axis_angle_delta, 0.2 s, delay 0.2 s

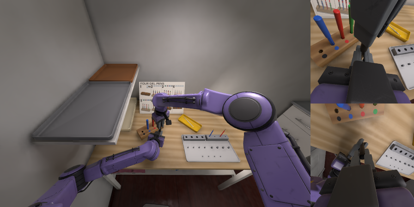R 545 3 952, 0 0 -100, 63 -78 0, 16. L 546 3 872, 84 -21 -50, -25 -97 0, 11. Base. Camera 134 6 1491, 76 5 -65, 7 -100 0

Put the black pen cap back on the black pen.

right position: 0.0 0.0 -0.1; rotation: 0.67 0.61 -0.42 0.1; gripper: 3.1
left position: -0.1 0.0 0.0; rotation: 0.89 0.45 0.05 0.2; gripper: 0.0
base: 0.0 0.0 0.0
